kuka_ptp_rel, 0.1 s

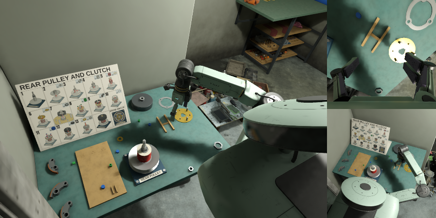R joints 69 104 -74 113 -70 99 14, 645 -73 945, 0 0 -100, 56 -83 0, 110. Torso joints 610. Base. Camera 51 379 1699, 60 -37 -71, -46 -88 7

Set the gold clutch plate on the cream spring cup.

PTP_REL {A1 0.46, A2 -0.97, A3 -1.36, A4 -2.08, A5 -1.71, A6 -0.27, A7 -2.97}
